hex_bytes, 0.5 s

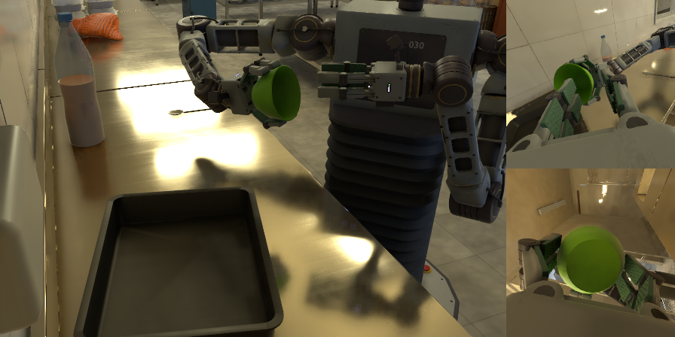R 49 337 929, 61 -25 -75, 32 94 -6, 98. L 151 314 947, -96 7 26, 25 -2 97, 46. Camera 591, 0 48 88, 100 0 0

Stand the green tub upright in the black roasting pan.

8008008008008008003687D27EB8FE7F18297FD965
